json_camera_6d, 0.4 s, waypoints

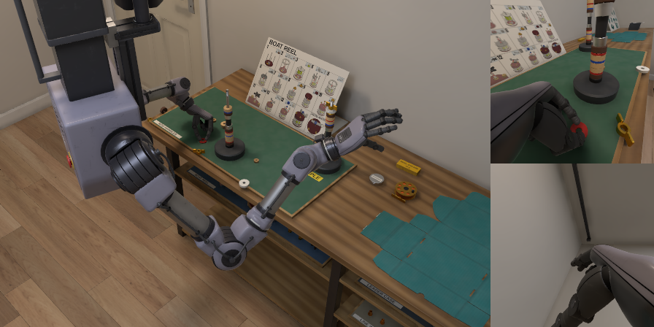R 374 -84 1419, 98 7 17, 17 -74 -65, 96, tips 15 -12 123, 26 105 124, 5 106 125, -16 106 122, -40 102 103. L -163 -105 2172, 5 98 20, -98 8 -16, 7, tips 17 -26 124, 21 -53 125, 5 -44 70, -11 -40 62, -27 -38 56. Base. Camera 1369, -1 -75 -66
{"right": {"position": [0.374, -0.084, 1.419], "rotation": [-0.079, -0.670, 0.739, 0.171, -0.739, -0.652], "gripper": 0.096, "thumb": [0.015, -0.012, 0.123], "index": [0.026, 0.105, 0.124], "middle": [0.005, 0.106, 0.125], "ring": [-0.016, 0.106, 0.122], "little": [-0.040, 0.102, 0.103]}, "left": {"position": [-0.163, -0.105, 2.172], "rotation": [0.173, 0.187, -0.967, -0.984, 0.085, -0.159], "gripper": 0.007, "thumb": [0.017, -0.026, 0.124], "index": [0.021, -0.053, 0.125], "middle": [0.005, -0.044, 0.070], "ring": [-0.011, -0.040, 0.062], "little": [-0.027, -0.038, 0.056]}, "base": [0.000, 0.000, 0.000]}

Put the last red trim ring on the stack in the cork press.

{"right": {"position": [0.374, -0.083, 1.419], "rotation": [-0.078, -0.669, 0.739, 0.171, -0.739, -0.651], "gripper": 0.096, "thumb": [0.015, -0.012, 0.123], "index": [0.026, 0.105, 0.124], "middle": [0.005, 0.106, 0.125], "ring": [-0.016, 0.106, 0.122], "little": [-0.040, 0.102, 0.103]}, "left": {"position": [-0.165, -0.103, 2.170], "rotation": [0.172, 0.187, -0.967, -0.984, 0.086, -0.158], "gripper": 0.000, "thumb": [0.016, -0.039, 0.121], "index": [0.020, -0.042, 0.121], "middle": [0.005, -0.044, 0.066], "ring": [-0.011, -0.041, 0.058], "little": [-0.027, -0.039, 0.053]}, "base": [0.000, 0.000, 0.000]}
